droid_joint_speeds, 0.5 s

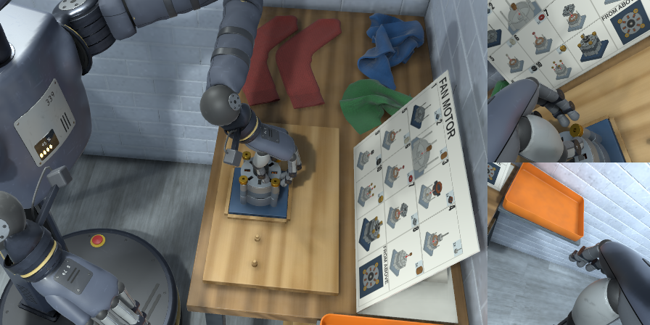R joints 99 76 -65 136 -96 93 -121, 404 -271 277, 0 0 -100, 100 0 0, 96, tips 15 -12 123, 21 106 124, 4 106 125, -13 107 122, -28 104 102. L joints 106 40 -111 121 60 -85 110, 507 160 123, 0 -1 -100, -91 -42 0, 21, tips 15 -29 124, 24 -65 126, 6 -65 126, -10 -41 65, -22 -40 59. Torso joints 631. Camera 721 -523 1049, -24 58 -78, 92 38 0

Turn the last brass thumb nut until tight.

[0.00, 0.00, 0.00, 0.00, 0.00, 0.00, 0.00, 0.00, 0.000, 0.000, 0.000, 0.000, 0.000, 0.000, 0.000, 0.000, 0.000, 0.000, 0.000, 0.000, 0.000, 0.000, 0.000, -0.01, -0.01, -0.01, -0.01, 0.00, -0.01, 0.00, 0.80, 0.000, -0.003, 0.000, 0.001, 0.002, 0.001, 0.000, 0.002, 0.000, 0.000, 0.000, 0.000, 0.000, 0.000, 0.000, 0.000]
